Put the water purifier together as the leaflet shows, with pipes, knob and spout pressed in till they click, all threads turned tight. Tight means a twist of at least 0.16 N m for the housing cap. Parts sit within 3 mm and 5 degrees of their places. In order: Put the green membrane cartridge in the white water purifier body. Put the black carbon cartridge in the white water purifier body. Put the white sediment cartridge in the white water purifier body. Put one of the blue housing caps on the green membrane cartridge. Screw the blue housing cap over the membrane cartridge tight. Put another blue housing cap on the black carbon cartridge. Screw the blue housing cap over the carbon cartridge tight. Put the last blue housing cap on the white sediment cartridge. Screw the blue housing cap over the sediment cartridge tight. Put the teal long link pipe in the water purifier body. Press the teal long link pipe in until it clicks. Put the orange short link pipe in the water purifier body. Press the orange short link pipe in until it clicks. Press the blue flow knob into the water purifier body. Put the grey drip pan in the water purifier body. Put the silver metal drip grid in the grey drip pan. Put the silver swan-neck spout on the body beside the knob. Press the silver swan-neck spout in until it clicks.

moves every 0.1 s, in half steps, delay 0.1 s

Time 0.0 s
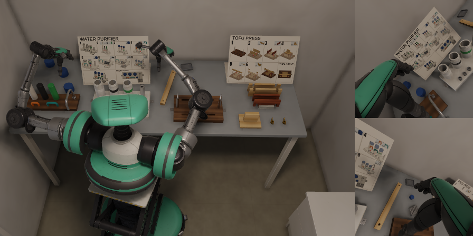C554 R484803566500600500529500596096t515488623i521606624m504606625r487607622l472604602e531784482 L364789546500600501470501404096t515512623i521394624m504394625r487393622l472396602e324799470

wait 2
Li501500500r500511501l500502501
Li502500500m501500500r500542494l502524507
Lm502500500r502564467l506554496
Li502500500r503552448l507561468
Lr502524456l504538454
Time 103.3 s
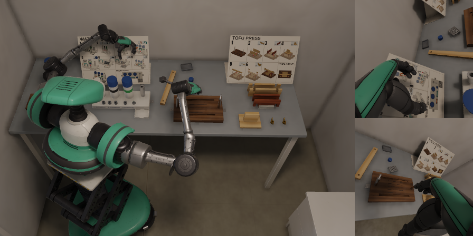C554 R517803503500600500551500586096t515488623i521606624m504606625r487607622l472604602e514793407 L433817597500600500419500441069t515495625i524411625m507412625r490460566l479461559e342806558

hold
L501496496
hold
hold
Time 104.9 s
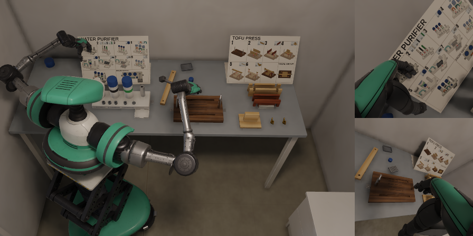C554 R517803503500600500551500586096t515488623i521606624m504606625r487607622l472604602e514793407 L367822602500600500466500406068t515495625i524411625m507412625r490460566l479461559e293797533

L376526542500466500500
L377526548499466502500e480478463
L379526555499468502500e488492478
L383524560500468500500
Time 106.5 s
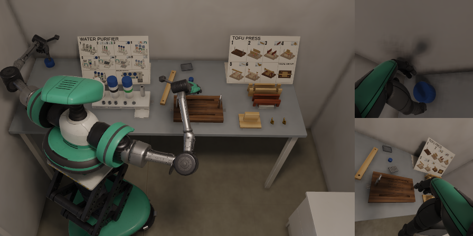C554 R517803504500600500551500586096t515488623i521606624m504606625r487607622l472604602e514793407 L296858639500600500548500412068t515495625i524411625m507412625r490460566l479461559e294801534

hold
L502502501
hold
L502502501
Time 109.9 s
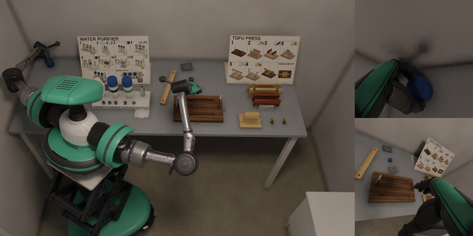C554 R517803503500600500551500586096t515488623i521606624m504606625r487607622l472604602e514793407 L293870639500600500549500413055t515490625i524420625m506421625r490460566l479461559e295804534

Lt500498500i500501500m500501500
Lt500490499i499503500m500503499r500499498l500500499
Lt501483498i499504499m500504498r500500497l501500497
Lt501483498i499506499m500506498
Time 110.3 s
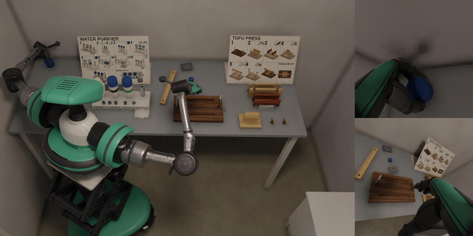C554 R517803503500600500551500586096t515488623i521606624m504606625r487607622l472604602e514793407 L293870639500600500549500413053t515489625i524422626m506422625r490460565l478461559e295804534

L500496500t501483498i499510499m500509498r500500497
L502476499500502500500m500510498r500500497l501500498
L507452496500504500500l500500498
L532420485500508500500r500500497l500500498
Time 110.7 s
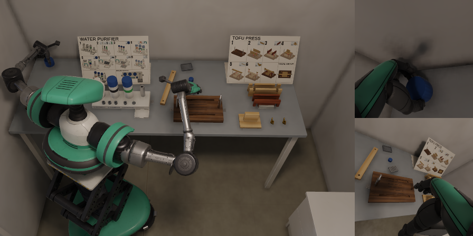C554 R517803504500600500551500586096t515488623i521606624m504606625r487607622l472604602e514793407 L294867639500600500548500412051t515488624i524422626m506422625r490460561l479461555e295804534

L559402472500510500500l500500498
L584400459500514500500
L599414451500516500500r500499498l500499498
L609428446498518499500
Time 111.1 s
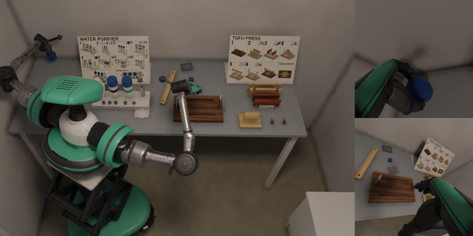C554 R517803503500600500551500586096t515488623i521606624m504606625r487607622l472604602e514793407 L306849633499600501541501409051t515488624i524422626m506423625r491460559l479461553e290797530

L613434445498516499500
L614438443498514499500r499499499l500499499
L614440443498514499500
L616438443499516498500
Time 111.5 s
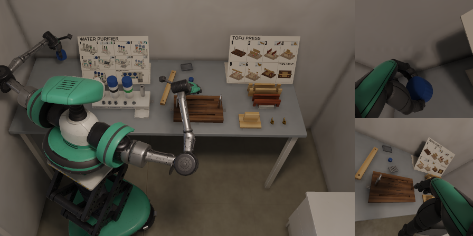C554 R517803503500600500551500586096t515488623i521606624m504606625r487607622l472604602e514793407 L328836622499600501532501405051t515488624i524422626m506423625r490459557l478459552e288793527

L616440443499516498500r500499499l500499499
L616440443498514499500
L616440443498514499500
L616440443500514500500e555532561
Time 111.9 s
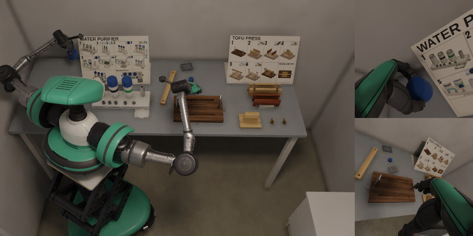C554 R517803503500600500551500586096t515488623i521606624m504606625r487607622l472604602e514793407 L351825610500600501522501402051t515488624i524422626m506423625r490458556l478458551e292796531

L616440443500514500500e564528564
L618440444498514499500e578522568
L618440444498516499500e588512567
L618444444498516499500e590488561
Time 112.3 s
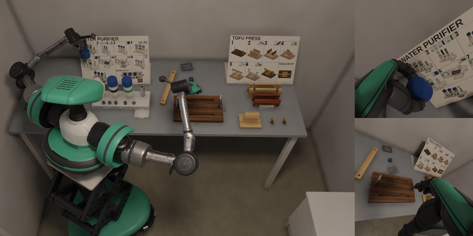C554 R517802504500600500551500586096t515488623i521606624m504606625r487607622l472604602e514793407 L374813599500600500513500401051t515488624i524422626m506423625r490458556l478458551e304802543

L616448443500516500500e583464551
L616464443500518500500e572444537
L606482447500516500500e561442525
L567494464500510500500e538462514
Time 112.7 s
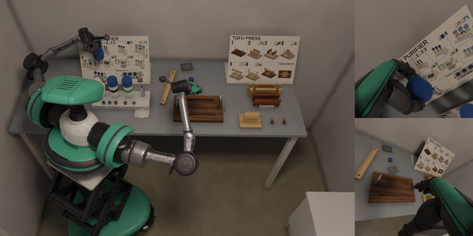C554 R517803503500600500551500586096t515488623i521606624m504606625r487607622l472604602e514794407 L397804587500600501501501400051t515488624i524422626m506423625r490458556l478458551e320796553

L526500485e513484504
hold
hold
hold
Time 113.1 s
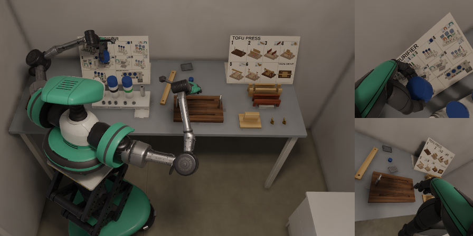C554 R517803503500600500551500586096t515488623i521606624m504606625r487607622l472604602e514793407 L403804584500600501498501400051t515488624i524422626m506423625r490458556l478458551e325791555

hold
hold
B499497506
B497492516
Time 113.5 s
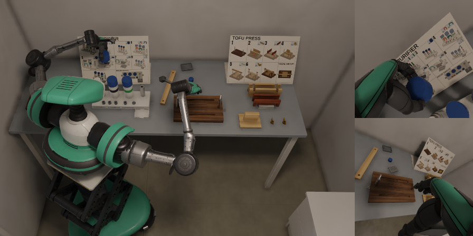C554 R517803503500600500551500586096t515488623i521606624m504606625r487607622l472604602e514793407 L403804584500600500498500400051t515488624i524422626m506423625r490458556l478458551e325791555

B495486529
B494481540
B492475551
B491470561
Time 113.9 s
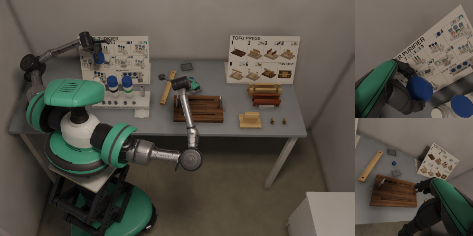C554 R515803510500600500543500590096t515488623i521606624m504606625r487607622l472604602e520793412 L395804580500600500507500400051t515488624i524422626m506423625r490458556l478458551e321791546

B489466570
B489463577
B488460581
B488458584
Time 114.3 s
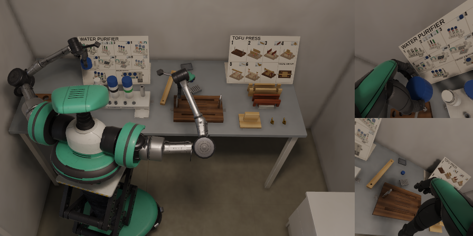C554 R510803523500600500525500597096t515488623i521606624m504606625r487607622l472604602e533793427 L378804568500600500527500404051t515488624i524422626m506423625r490458556l478458551e313791522

B488457585
B488458585
B489460582
L499500502 B489462578
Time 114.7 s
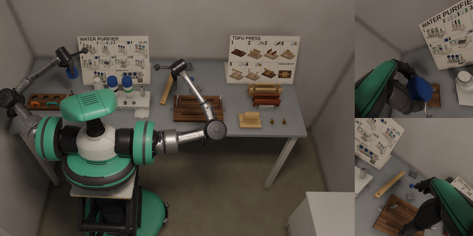C554 R502803536500600500501500600096t515488623i521606624m504606625r487607622l472604602e546793449 L363804550500600500548500413051t515488624i524422626m506423625r490458556l478458551e310791490

B490465571
B490469563
B492474553
B493479542
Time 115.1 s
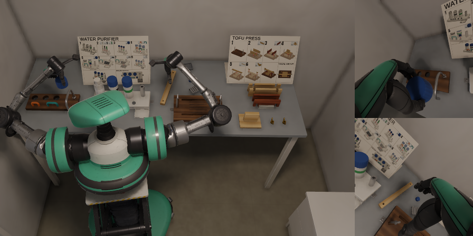C554 R492803546500600500482500598096t515488623i521606624m504606625r487607622l472604602e552793470 L353804533500600500564500423051t515488624i524422626m506423625r490458556l478458551e313791462

B495485531
B497492518
hold
hold
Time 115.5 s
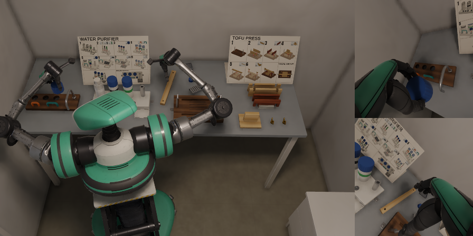C554 R488803549500600500475500597096t515488623i521606624m504606625r487607622l472604602e554793480 L350804526499600500570501428051t515488624i524422626m506423625r490458556l478458551e316791450

hold
hold
hold
L534510533500512500500e512488522
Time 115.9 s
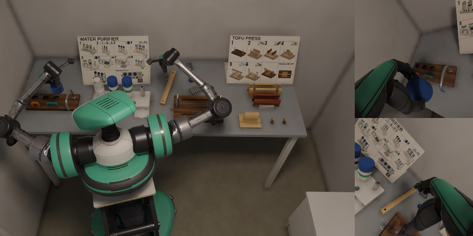C554 R487803549500600500475500597096t515488623i521606624m504606625r487607622l472604602e554793480 L350804526500600500570500429051t515488624i524422626m506423625r490458556l478458551e316791450

L565520568500522500500e530484553
L583526590500528500500
L587526592500528500500
L588528590501530498500
